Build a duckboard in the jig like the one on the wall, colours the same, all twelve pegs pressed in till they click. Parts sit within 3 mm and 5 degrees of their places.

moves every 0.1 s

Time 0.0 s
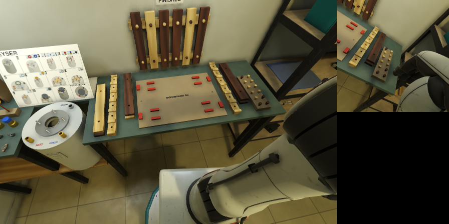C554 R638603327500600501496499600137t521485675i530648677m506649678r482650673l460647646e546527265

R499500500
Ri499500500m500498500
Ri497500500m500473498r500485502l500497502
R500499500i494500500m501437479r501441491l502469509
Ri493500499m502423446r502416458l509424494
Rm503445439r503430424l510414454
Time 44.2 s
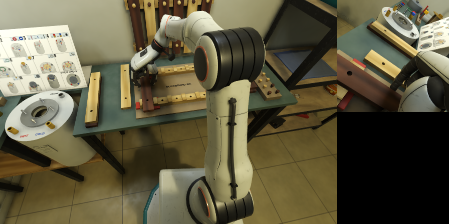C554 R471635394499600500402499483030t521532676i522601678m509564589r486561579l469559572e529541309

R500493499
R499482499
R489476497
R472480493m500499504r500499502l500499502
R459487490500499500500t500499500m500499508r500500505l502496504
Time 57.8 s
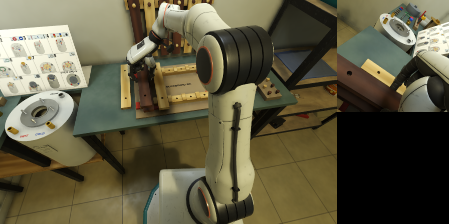C554 R473625392499600500402499482026t521534676i522599678m509563589r486560580l469559573e529538305

R554499511500501499500
R554499511
R551500510
R547500510499500499500
R537500508
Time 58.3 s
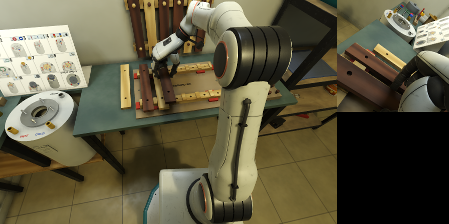C554 R499625398499600500401499483026t521534676i522599678m509563589r486560580l469559573e537539308

R525500505
R513500502
hold
hold
hold
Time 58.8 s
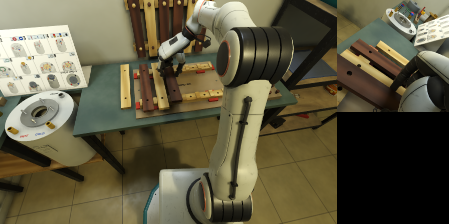C554 R504625399500600500401500483026t521534676i522599678m509563589r486560580l469559573e539540309

hold
R508508500499501505500
R515517502499501511500
R514521502499500510500
R506516500499500505500
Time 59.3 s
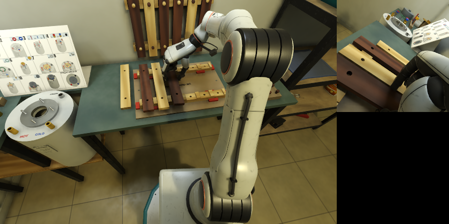C554 R507632400488599498402488483026t521534676i522599678m509563589r486560580l469559573e542542313

R502508499
R504503499500500499500
R502501499501500496500
R499501499501500494500
R497503498502500492500
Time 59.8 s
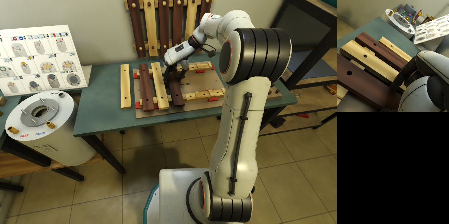C554 R508634400492600499402492483026t521535676i522600678m509563589r486560580l469559572e542542313

R497504498502500492500
R498501498501500495500
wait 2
R500500500t502516497i501484497
Rt501505499i501495499
Rt500499500i500501500
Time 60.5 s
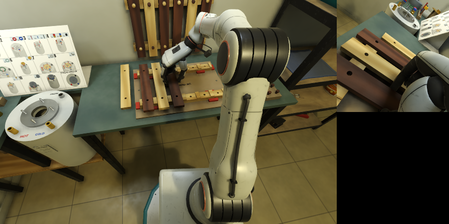C554 R507635400500600500401500483027t521534676i522600678m509563589r486560580l469559572e540542312

Rt500499500i500501500
R500498499t500499500i500501500
R498487499
R493476500
R474477501
R456487503500499500500t500499500m500499507r500500504l501497503
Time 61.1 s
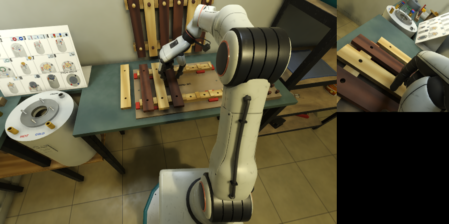C554 R502628401500600501401500483029t521532676i522602678m509563589r486560580l469559572e538541311

R446495504m500497510r500498505l501497508
R443497505m500499512r500497510l500499506
R443499505t500499500m500500509r500499506l500499504
R444500505501499501500i499501500r500500505l500500502
R443499505501499501500m500500503r500500503l500500502
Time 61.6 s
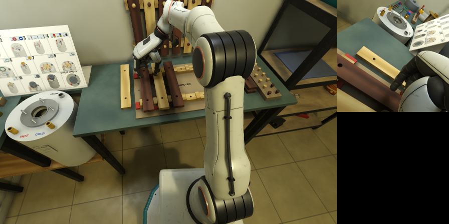C554 R472627403501600499402501482030t521531676i522602678m509562604r486558589l469556580e528546316

R445499504r500500503l501500502
R447499504r500500503l501500502
R451499504501499501500r500499502l501500502
R463499503l500500502
R474500503
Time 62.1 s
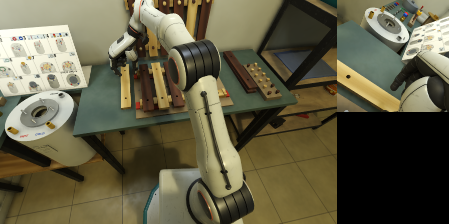C554 R445627405502600499402501480030t521531676i521603678m509561605r486557594l470556583e516555323

R488499502l500499501
R497499500
hold
hold
R501515494500501501500t500497500i500502500
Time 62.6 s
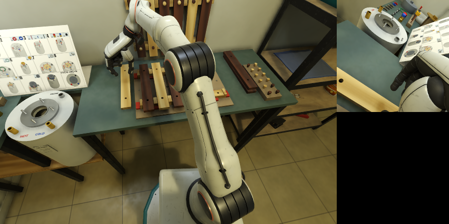C554 R442627406500600500402500480030t521531676i521603678m509561605r486557594l469555584e515556323

R501531489
R501534490i500501500
R500524496
R501515499
R501509499
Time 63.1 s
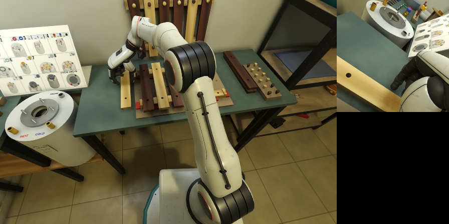C554 R442641403500600500402500481034t521528676i521605678m509561605r486557594l469555584e515555322

R501503499
Rt500500501
hold
Rt500499501
Rt500502500i500497500
Rt500505500i500495500
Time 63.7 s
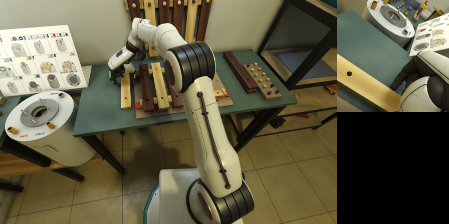C554 R442642403500600500402500481032t521530677i521604678m509561605r486557594l469555584e515555323

R501500500t500505500
Rt500505500i500495500
Rt500503499
Rt501512497i502488497m500500497r500501497l501501497
R501497499t501520495i502480495m500500495r500500496l501501496
R501487499t502522495i503478495r500500496
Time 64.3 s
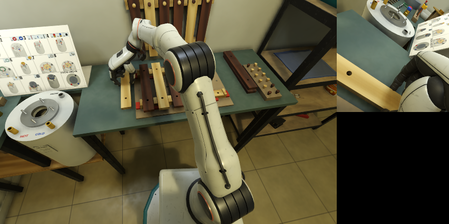C554 R442643403500600500402500481026t522534676i522600678m509561602r486557591l470556582e515555323

R502473499t501522495m500500495r500500496l501501496
R506460499m500500496r500500496
R515456499m500500496r499500496l501501497
R531468500t502522495m500500496r499501496l500501497
R546486500500501500500m500500496r500501496l500501497
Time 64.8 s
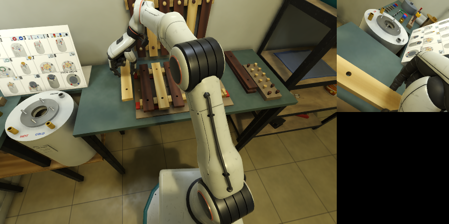C554 R448625403500600501402500481025t521534676i522600678m509562595r486557585l470558577e519550319

R553497501m500500496r500501496l500501497
R555498500m500501496r500501497l500501497
R554499500
R555499500m500502498r499502498
R554500500499500499500
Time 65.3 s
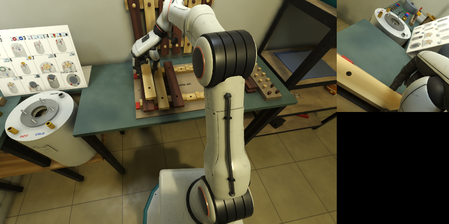C554 R477625404499600501402499482026t521535676i522600678m509563590r486559581l469559573e530544315

R554500500
R554500500t503522495r500502499
R554500500
R554499500
R555499500499501499500
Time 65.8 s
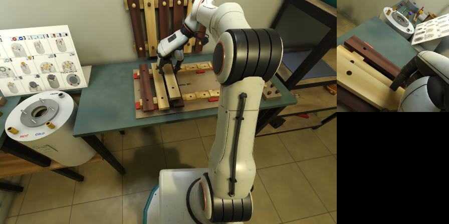C554 R505625405499600501402499482026t522535677i522600678m509564589r486561580l469559572e540543313

R554500500
R554500500
R551500500
R547500500
R538500500
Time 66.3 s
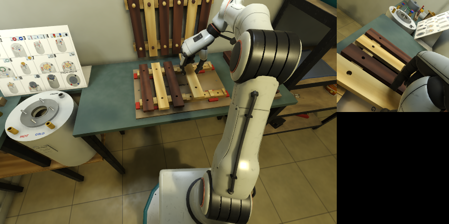C554 R532625405499600501401499483026t522535677i522600678m509564589r486561580l469559572e549544315

R526500500
R513500499
R504500499
hold
hold
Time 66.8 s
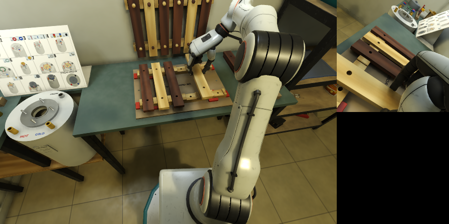C554 R539625405499600500401499483026t522535677i522600678m509564589r486561580l469559572e551545316

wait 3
R500499499
hold
hold
R507509501499500506500
R513518504499500511500
R512521503499500509500
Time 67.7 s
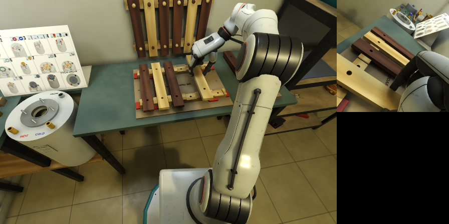C554 R541629406492600499402492483026t522535677i522600678m509564589r486561580l469559572e554549319

R505516500499500505500
R502509499
R504504500
R502501499501500496500
R498501498502500493500
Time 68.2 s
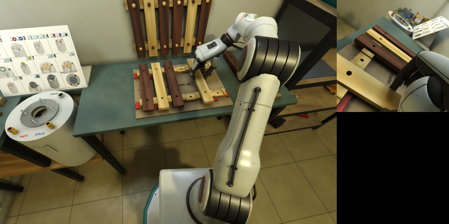C554 R543634407488599498402488483026t522535677i522600678m509564589r486561580l469559572e556551321

R495502498502500492500
R496503499502500492500
R497502499
hold
hold
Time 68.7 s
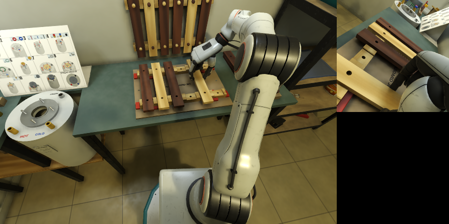C554 R542635407500600501401500483026t522535677i522600678m509564589r486561580l469559572e553548319

Rt501511498i501489498
Rt499500500i500499500
Rt500499500i500501500
Rt500499500i500502500
R500501499t500499500i500502500
Rt500499500i500502500
R501492499500501500500i500501500
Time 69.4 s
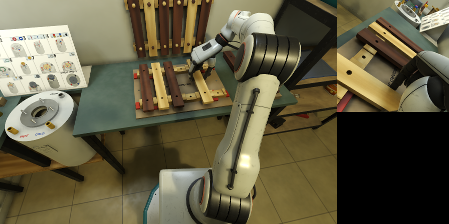C554 R542636407499600501401499483031t522531677i522603678m509564589r486561580l469559572e553548319

R502480500500503500500i500499500
R508477503500511500500t500499500i500499500m500500502r500499501l500499501
R516485506500523500500m500499508r500496504l501497504
R523494508500531500500m500499508r500497509l501497508
R524497509500533500500i499500500m500500509r500498508l501498506
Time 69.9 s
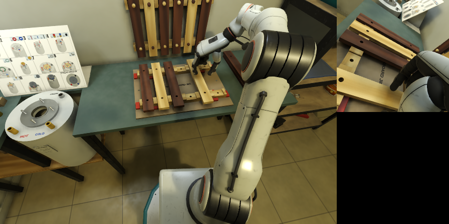C554 R548628409500600500401500513031t522531677i522602678m509563596r486558584l469556577e555544313

R524499509501534500500m500499508
R523499509502534499500m500499507r500500503l501500502
R524499508501534499500m500500503r500500503l501500502
R524499508501533499500m500500502r500500503l500500502
R524499509502533499500r500500503l500500503
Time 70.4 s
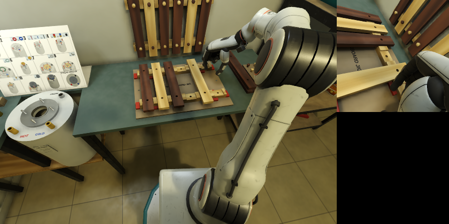C554 R561628415499600499427500569031t522531677i521603678m509562604r486557591l470556582e555538303

R524499509502534499500
R523499509501533498500r500500502
R523499509501533498500
R522498509502531498500
R521499508501530498500
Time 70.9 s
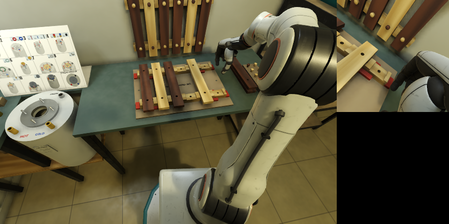C554 R574628420499600499481500598030t522531677i521603678m509562605r486557594l469556584e552534296

R519499507501528498500
R518500507501526498500
R517499507501525498500
R517499507500525498500
R517499507500524498500
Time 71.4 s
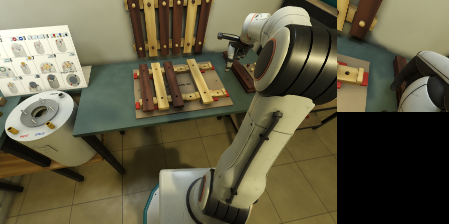C554 R583628424499600500530501595030t522531677i521603678m509562605r486557594l470556584e551534297

R518499507500525498500
R520499508500528499500
R522499509500531498500
R524499510500533498500
R523499510500533498500
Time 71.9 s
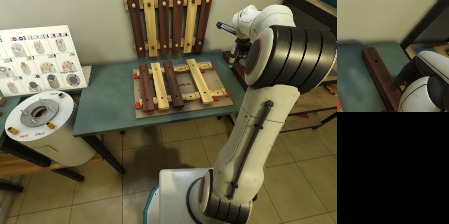C554 R593628429498600500571501571030t522531677i521603678m509562605r486557594l470556584e551539306

R523499509499532498500
R522500509499531498500
R517500507499525498500
R512500505499518499500
R507500502500510499500
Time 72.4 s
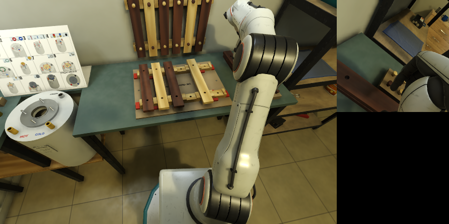C554 R605628434499600500598501522030t522531677i521603678m509562605r486557594l470556584e553549321

R503500500
hold
hold
R497508500
R496516501t500498500i500502500
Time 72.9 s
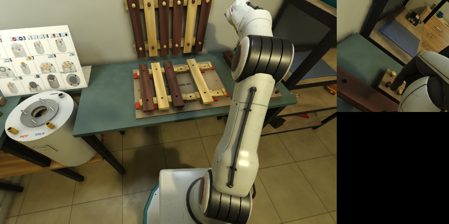C554 R605629434500600500598500519030t522531677i521603678m509562605r486557594l470556584e553551322

R497519501
R499516500
R498511499
R497507498500500500500
R497504498
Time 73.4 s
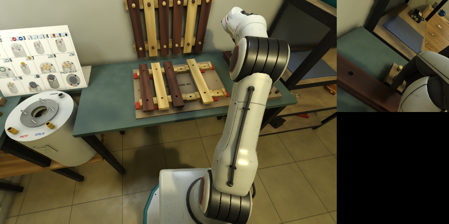C554 R604637434500600500598500519033t522529677i521605678m509562605r486557594l470556584e552552324

R496503498
R496504498
R496502499
R498501499
R499500499
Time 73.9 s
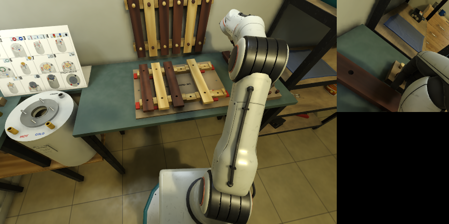C554 R602639434500600500598500519034t522529677i521605678m509562605r486557594l470556584e552552324

hold
hold
R500499499t500504500i500496500
R500500499t500506500i500494500
Ri500494500
Rt500505500i500494500
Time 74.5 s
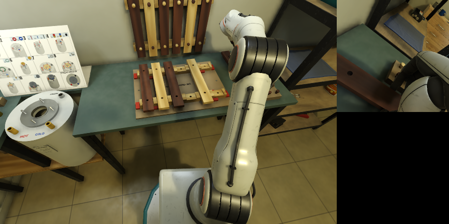C554 R602639434500600500598500519027t522533677i521601679m509562605r486557594l470556584e552552324

Rt500507498i501491498m500500499r500500499l501500499
R500497499t501516496i502483496m500500496r500500496l501501496
R500487499t502523494i503477494m500499495
R498474498m500500495r500500496l501501496
R489466492t502523494i503478494m500500495r500500496l501501497
R477468485m500500495r500500496l500501497
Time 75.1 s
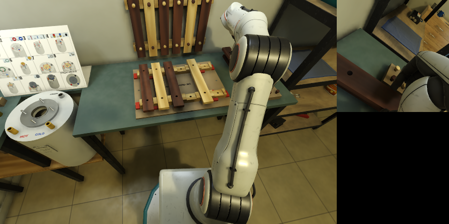C554 R600631433500600500598500519025t522534676i522599678m509562599r486557588l470557579e551549321

R465478478t501523495m500500496r500501496l500501497
R458491473500501500500i502477494m500500496r500501496l500501497
R455498470499501500500m500500496r499501496l500501497
R456499470499501500500m500500496r499501496l500501497
R458499472
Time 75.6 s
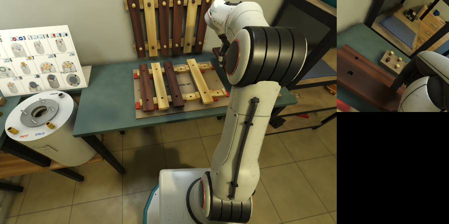C554 R579625419501600501598499518025t521534677i521599678m509562592r486558582l469559574e542538307

R460499475499501501500m500502498r500502498l500501498
R469499480
R480499486
R490499493m500501499r499502499
hold
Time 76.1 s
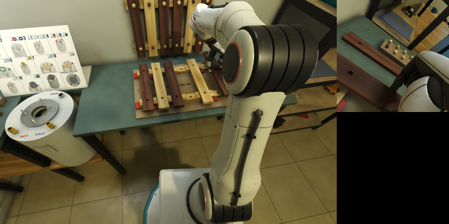C554 R565625410500600501599500517026t521534677i521599678m509564590r486560580l469560572e538535299

R501499499
hold
hold
hold
R492509499498500506500
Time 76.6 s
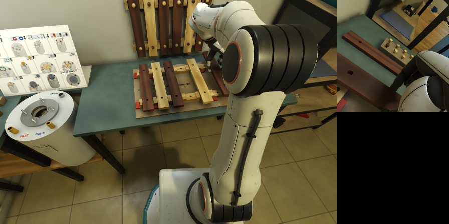C554 R565625410500600500599500517027t521534677i521599678m509564589r485561580l469560572e538535299

R485519499497500511500
R489521500498500509500
R497516499499500505500
R502508499
R504502499
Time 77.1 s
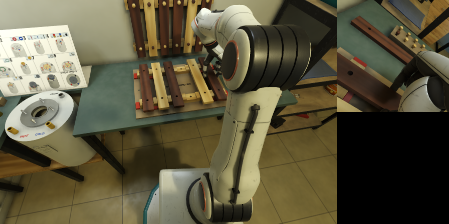C554 R560634410488599496598513517027t521534677i521599678m509564589r485561580l469560572e539536303

R502501499501500497500
R499502499502500493500
R496502499502500492500
R496502499501500492500
R497502498
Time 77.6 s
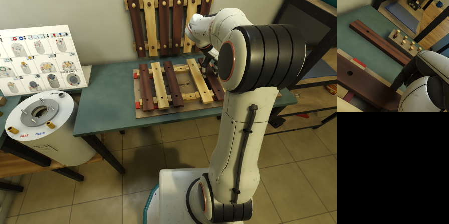C554 R560635410497600498598504517027t521534677i521599678m509564589r485561580l469560572e537536303

hold
R500500499500500500500
hold
Rt502518496i503483496
Rt501506499i501494499
Rt500499500i500501500
Rt500498500
Rt500498500i500501500
Rt500497500i500501500
Rt500496500i500501500
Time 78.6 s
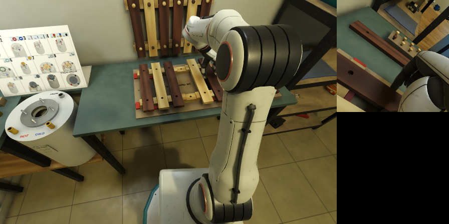C554 R560636410500600498599501517029t521533676i521603678m509564589r485561580l469560572e537537303

Ri500501500
R500498499t500495501
R501488499r501500500l499500500
R504478502t500494501
R515477511i500499500
R528483521t500500499m500498507r500497504l500500502
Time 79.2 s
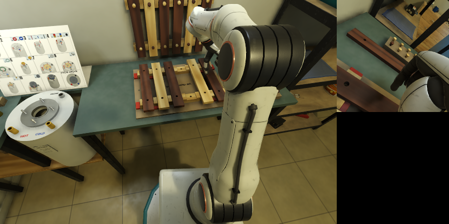C554 R564628414500600498599501517035t521527677i521603678m509564589r486561580l467560572e538537303

R536492527500499500500t500502500m500499508r500498505l501498504
R539497529501499500500t500503500m500499508r499497509l502496508
R538499529m499500509l501498505
R539499529m500500503r500500505l502497505
R538499529502499499500m500500503r500500503l501498504
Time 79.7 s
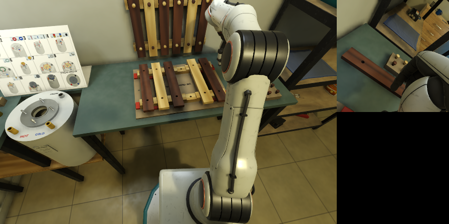C554 R585627429499600498598501518031t521530677i521603678m509562601r486558590l469555581e544545316

R539500529m500500503r500500503l501499504
R536499528r500500503
R533499526m500500503r500499502l500501502
R526499520m500500502
R518500513
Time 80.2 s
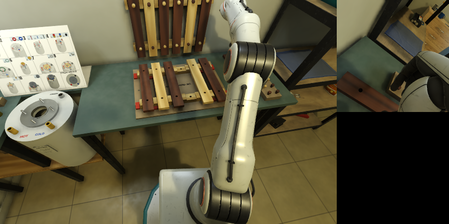C554 R601627443499600499598501519031t521530677i521603678m509562605r486557594l469556585e552558330

R509499507l501500500
R503499502
hold
hold
hold
hold
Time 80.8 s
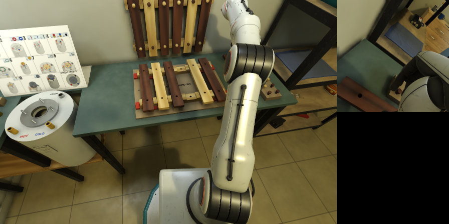C554 R603627444500600500598500519031t521530677i521603678m509562605r486557594l470556584e553560331

hold
R499498500
hold
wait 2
R500503491t500498500i500502500
R501506483
